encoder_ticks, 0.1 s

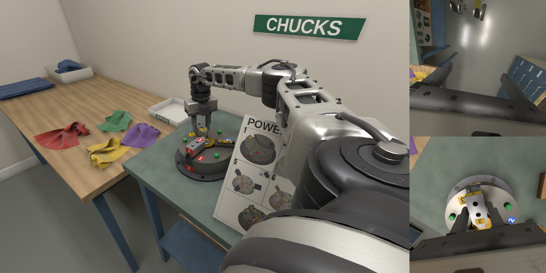R joints 87 64 -96 55 -86 82 21, 474 -547 963, 0 0 -100, -50 -87 0, 42. L joints 154 38 -119 95 138 -102 50, 357 188 1307, 0 0 -100, 0 100 0, 110. Torso joints 469. Base. Head -53 36. Camera 93 -70 1359, 49 -65 -58, -79 -61 0
3035,2778,953,2676,1071,2980,2284,42,3801,2479,697,3128,3623,885,2612,110,469,0,0,2048,1449,2453

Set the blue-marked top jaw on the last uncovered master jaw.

3067,2795,961,2692,1060,3017,2294,46,3801,2479,697,3128,3623,885,2612,110,469,0,0,2048,1450,2452
